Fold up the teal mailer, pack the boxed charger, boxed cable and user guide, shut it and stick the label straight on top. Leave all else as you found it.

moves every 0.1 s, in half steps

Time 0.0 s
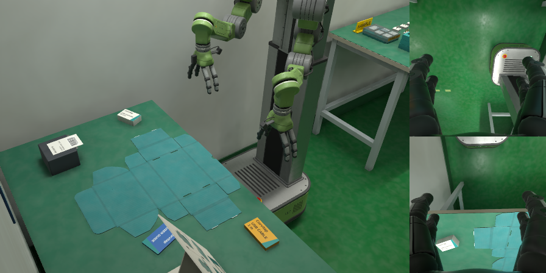C538 R499711617500600500557500418126t518426647i518574647m482574647r482426647e533676680 L566726531500600500443500582126t518574647i518426647m482426647r482574647e592682601

R501498503 L501498503
B500504500
B500513500
L503500499 B499525500
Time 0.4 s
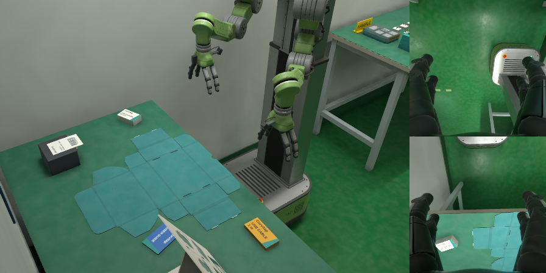C538 R500711615501600500557499418126t518426647i518574647m482574647r482426647e534675678 L567725530501600500443501582126t518574647i518426647m482426647r482574647e594682600

B499536499
B499546499
B499552499
B499555499
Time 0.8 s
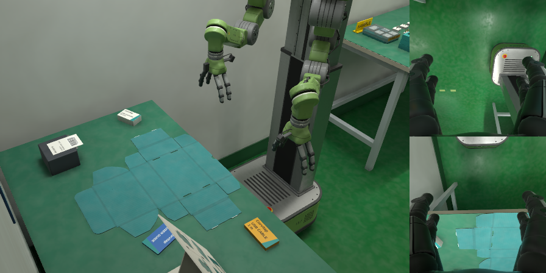C538 R513710597500600500557500418126t518426647i518574647m482574647r482426647e545675663 L580726512500600500443500582126t518574647i518426647m482426647r482574647e604682584

R501500503 B499555499
R499500504 B499551500
B499544500
B499535499
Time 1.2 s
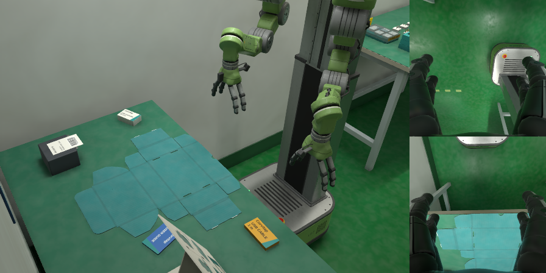C538 R525710580500600500557500418126t518426647i518574647m482574647r482426647e558676645 L592726495500600500443500582126t518574647i518426647m482426647r482574647e617682567

B499525499
B500512500
hold
hold
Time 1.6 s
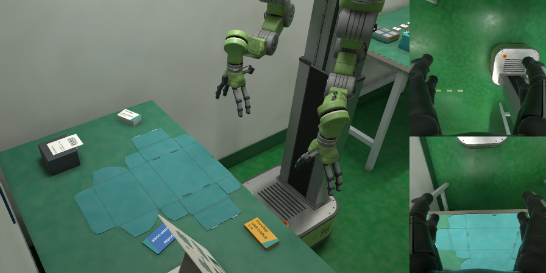C538 R527710577500600500557500418126t518426647i518574647m482574647r482426647e562676640 L594726491500600500444500583126t518574647i518426647m482426647r482574647e621682562

hold
hold
hold
hold
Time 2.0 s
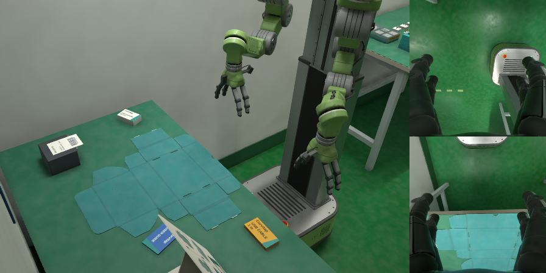C538 R527711577500600500557500418126t518426647i518574647m482574647r482426647e562676640 L594726492500600500443500583126t518574647i518426647m482426647r482574647e621682561

hold
hold
hold
R427482531510514535500t500504500i500496500m500496500r500504500 L471488493497500505500t500496500i500504500m500504500r500496500
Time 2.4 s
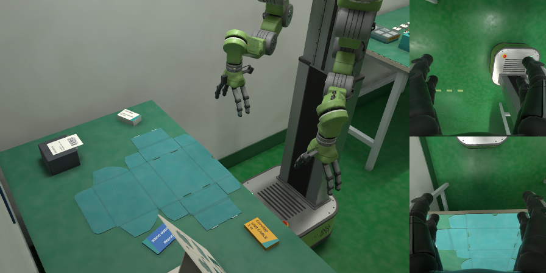C538 R527711577500600500557500418126t518426647i518574647m482574647r482426647e562676640 L594726492500600500443500583126t518574647i518426647m482426647r482574647e621682561

R353460557521526574500t500509500i500491500m500491500r500509500 L444478483495498511500t500490500i500510500m500510500r500490500
R325432563526520589500t500511500i500488500m500488500r500511500 L433472478494496513500t500488500i500512500m500512500r500488500
R326408558528508590500t500510500i500489500m500489500r500511500 L430472478494498513500t500490500i500511500m500511500r500489500
R337382552530502589500t500507500i500489500m500489500r500511500 L431472481494498513500t500493500i500511500m500511500r500489500
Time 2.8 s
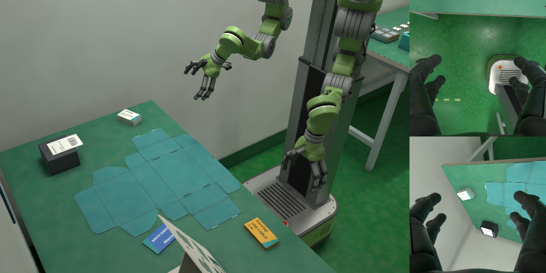C538 R487694591441578521530546416104t518439647i518560647m482560647r482440647e560678637 L578720486491600496442498582104t518560647i518440647m482440647r482560647e617680556

R352360547532500590500t500506500i500489500m500489500r500511500 L433470482494498513500t500495500i500511500m500511500r500489500
R372340536535498590500t500505500i500489500m500489500r500511500 L433470482494498513500t500495500i500511500m500511500r500489500
R388324525535498590500t500506500i500489500m500489500r500511500e490512489 L433470482494498513500t500494500i500511500m500511500r500489500e477500473
R409312508537494589500t500507500i500489500m500489500r500511500 L434472481492498512500t500493500i500511500m500511500r500489500
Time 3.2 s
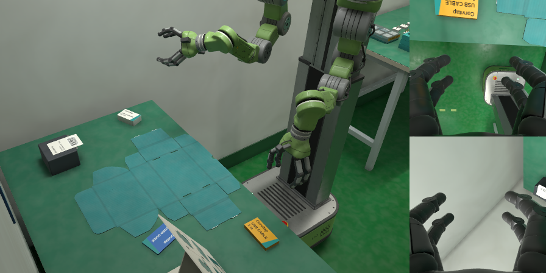C538 R459658597408521533492572431084t518447647i518546647m482546647r482453647e556681633 L563714482483598492441497581083t518553647i518454647m482454647r482546647e612678550

R427306488543490588500t500508500i500489500m500489500r500511500 L432470480491498513500t500492500i500511500m500511500r500489500
R445308459549482587500t500509500i500489500m500489500r500511500 L432470480493498514500t500491500i500505500m500505500r500495500
R459316431555476584500t500509500i500488500m500488500r500512500 L433472482494498513500t500491500i500505500m500505500r500495500
R470338399565470576500t500509500i500488500m500488500r500512500 L433470482494498513500t500491500i500504500m500504500r500496500
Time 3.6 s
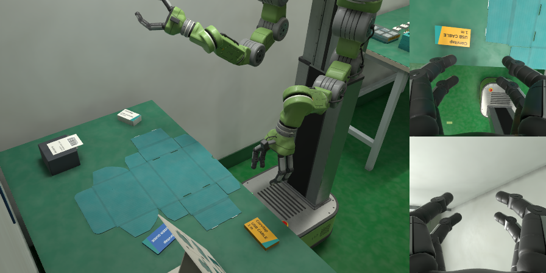C538 R447616585412455516453576456059t518458647i518533647m482533647r482467647e548681627 L548708477475596487440495580064t518542647i518462647m482462647r482538647e606677545

R477368375576466564500t500509500i500487500m500487500r500513500 L434470481493496514500t500501500i500501500m500501500r500499500
R475424362583466545500t500512499i500494499m500494499r500506499 L433472482493498514500t500493499i500513498m500513498r500487498
R471478357587472528500t500512499i500495499m500495499r500506499 L433470482492498512500t500497500i500501500m500501500r500499500
R470524359591474519500t500512500 L433470482494498513500t500495500
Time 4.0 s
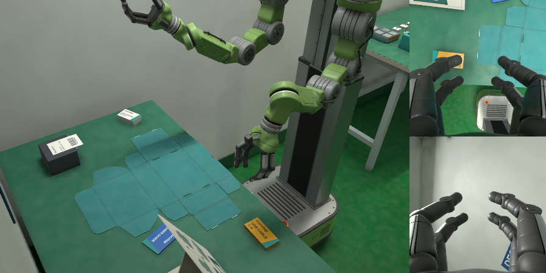C538 R442602554430438465436577491036t518472646i518523646m482523646r482476646e537677623 L533702472466592482439493579052t518536647i518468646m482468646r482532646e600674540

R473554365593474515500t500505499i500489497m500489497r500511497 L434470481493498514500
R476584379595474512500t500501500i500499500m500499500r500501500 L433470482493498514500i500498500m500498500r500502500
R481608397594472506500t500502500i500499500m500499500r500501500 L433472482491496513500e467492481
R481636430593474494500t500511498i500490497m500490497r500511497e477468499 L434472481492496512500e464492479
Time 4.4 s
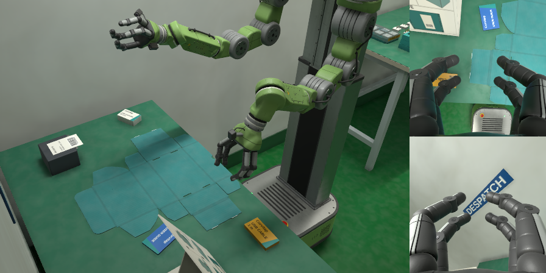C538 R437623527444473422429565528027t518477646i518519646m482519646r482481646e530669621 L517697467458588477438491578055t518535647i518465647m482465647r482535647e593671535

R481658464591476481500t500501500i500502501m500502501r500497501e470450502 L434470481494498513500e478498486
R482670498590482472500t500499501e480462501 L433470482493498514500e464484481
R490664527589488470500r500492502 L433470482491498513500
R493662558590496465500 L434474483492498512500
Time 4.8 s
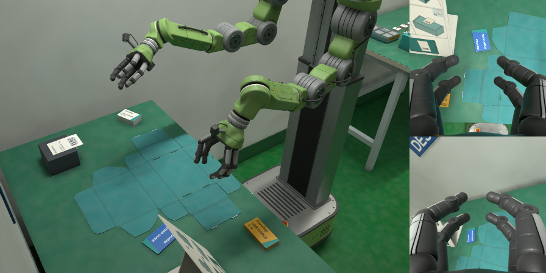C538 R434657526453529417435552555026t518478647i518520646m482520646r482479646e524662621 L504691463452584473438489578055t518535647i518465647m482465647r482535647e585667531

R490640584587504469500 L434470481494498513500
R471614607580520483500i500501500m500501500 L434470481493498514500
R452578614569530500500e486466488 L440474482491498513500e481492492
R464540577543522504500 L463484490495498508500e478490490
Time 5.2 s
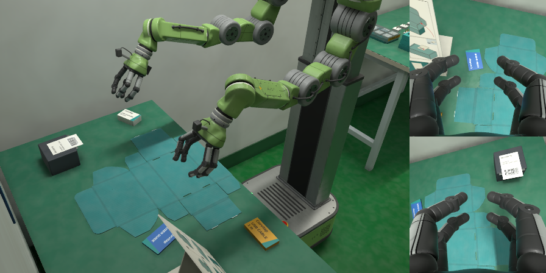C538 R426685550450575457451517586028t518478647i518522647m482522647r482478646e521654620 L488685458445577468438487577055t518535647i518465647m482465647r482535647e578662528

R488510530518510502500
L502496501
hold
hold
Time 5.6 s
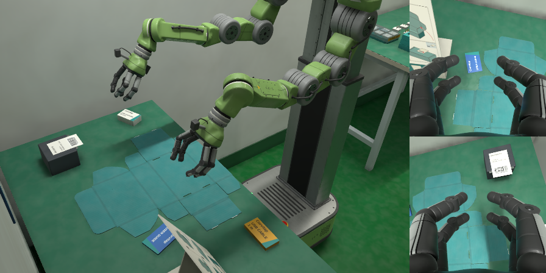C538 R425685552449577461453513587028t518478647i518522647m482522647r482478646e520652619 L487684458444577468438487577055t518535647i518465647m482465647r482535647e577662528

hold
L503500502
R504500501
R504498501
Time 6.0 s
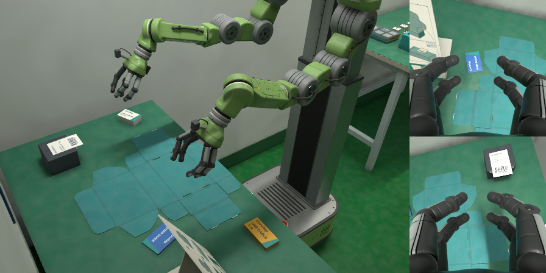C538 R426685552449577461453513587028t518478647i518522647m482522647r482478646e520652619 L488685458444577468438487577055t518535647i518465647m482465647r482535647e577662528

L503496502
hold
hold
R502502504e497504498 L501502503e497502498
R502512504e497514498 L501510503e497510498
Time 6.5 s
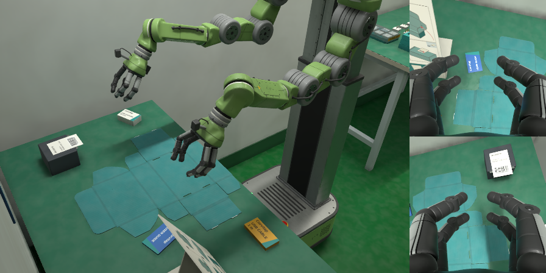C538 R426685552449577461453513587028t518478647i518522647m482522647r482478646e520653619 L488685458444577468438487577055t518535647i518465647m482465647r482535647e577662528

R502524501e497524498 L502524504e497522498
R502536501e497532498 L503534502e498530499
R502538501e497534498 L502538501e498532499
R502536501e497534498 L502536501e498532499
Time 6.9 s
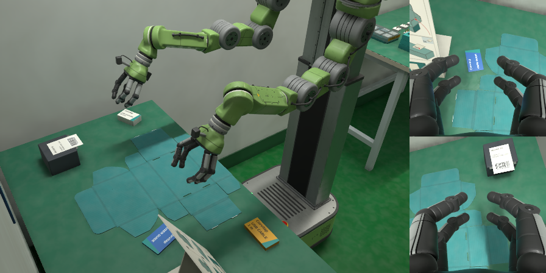C538 R426693552449577461453513587028t518478647i518522647m482522647r482478646e520659619 L488692458444577468438487577055t518535647i518465647m482465647r482535647e577668528

R502530501e497532498 L502532501e498530499
R503530502e497530498 L503530502e497530498
R503528502e497528498 L503526502e497528498
R503526502e497528498 L502526504e496528495
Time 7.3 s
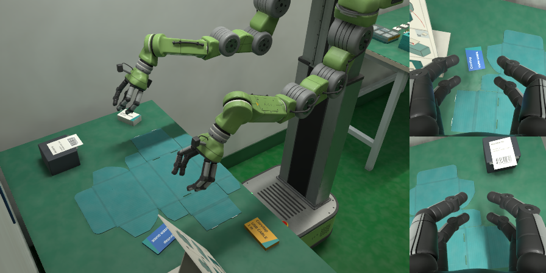C538 R426700552449577461453513587028t518478647i518522647m482522647r482478646e521666619 L488699458444577468438487577055t518535647i518465647m482465647r482535647e577676528

R501528503e497528498 L501528503e496528495
R501528503e497530498 L502528501e497528498
R502530501e497530498 L502528501e497528498
R502528501e497530498 L502528501e497528498
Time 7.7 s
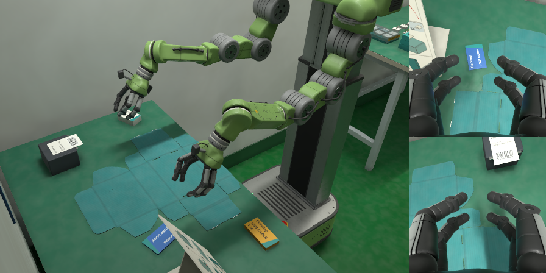C538 R426706552449577461453513587028t518478647i518522647m482522647r482478646e521673619 L488706458444577468438487577055t518535647i518465647m482465647r482535647e577682528

R503530502e497530498 L502530501e497530498
R503530502e497530498 L502530501e498530499
R502530501e497530498 L502530504e497530498
R501528503e495530497 L502528504e497528498
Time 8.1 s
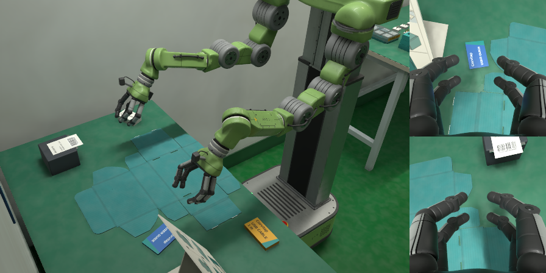C538 R426713552449577461453513587028t518478647i518522647m482522647r482478646e521680619 L488713458444577468438487577055t518535647i518465647m482465647r482535647e577689528

R501528503e497530498 L502528501e497528498
R502530501e497530498 L502528501e497528498
R502528501e497528498 L502528501e498528496
R503526502e498528499 L502526501e497528498
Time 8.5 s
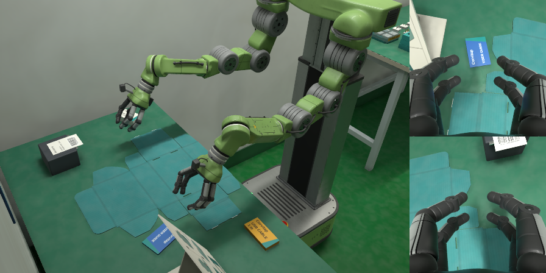C538 R426720552449577461453513587028t518478647i518522647m482522647r482478646e520686619 L488719458444577468438487577055t518535647i518465647m482465647r482535647e577696528

R503518502e497526498 L502518501e498524496
Re495516497 L502508504e496514495
R502500501
hold
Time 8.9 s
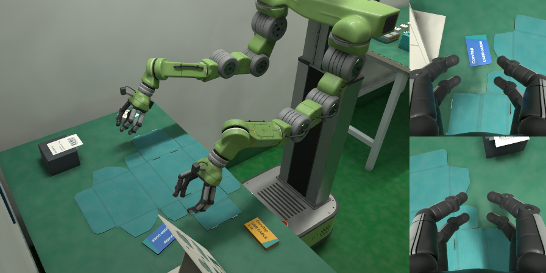C538 R426722552449577461453513587028t518478647i518522647m482522647r482478646e520690619 L488722458444577468438487577055t518535647i518465647m482465647r482535647e577699528

hold
L502500501
R501506503 L501506503
R500536512 L500536512
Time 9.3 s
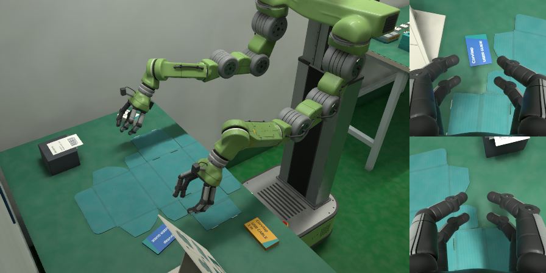C538 R426723552449577461453513587028t518478647i518522647m482522647r482478646e520690619 L488723459444577468438487577055t518535647i518465647m482465647r482535647e577699528

R497570522 L499570521
R495584526497498501500 L499584523
R496578524 L499578521
R500564519 L501564517
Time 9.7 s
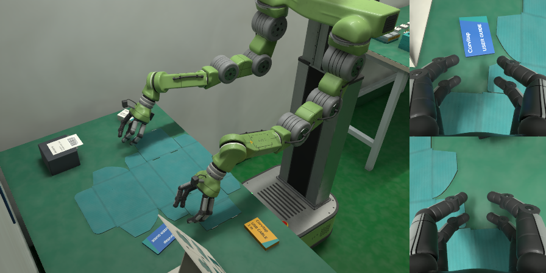C538 R425741557450577460452514587028t518478647i518522647m482522647r482478646e522698623 L487740463445577468438487577055t518535647i518465647m482465647r482535647e579707532

R502548511 L504550512
R506538506 L507538507
R507530507 L509530508
R513516513500498500500 L518516516500498500500
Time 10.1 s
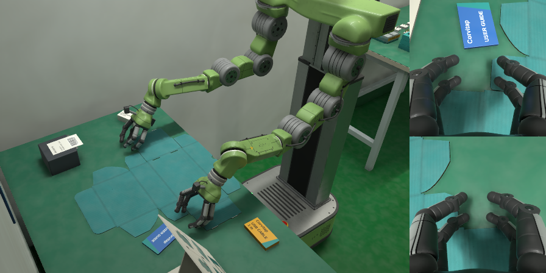C538 R425747558449576460452514587028t518478647i518522647m482520646r482478646e523702624 L488746464444576467438487577055t518535647i518465647m482466646r482535647e581712534

R517514518 L526514526503496499500
R513512516501498498500 L520514520503496499500m500498501
Rm500505502
L504514505m500497501
Rm500507503 Lm500496501
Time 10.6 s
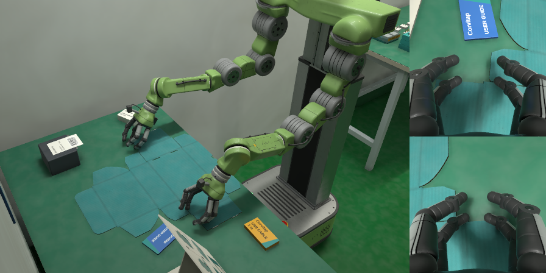C538 R427747560449576459451514586028t518478647i518522647m482517645r482478646e525704626 L491746467444576466436487576055t518535647i518465647m482466646r482535647e584714537

Rm500508503 B499500500
Rm500509503 Lm500496501 B492497500
Rm500510504 B482492500
R507510507m500511504 Lm500496501 B477489500
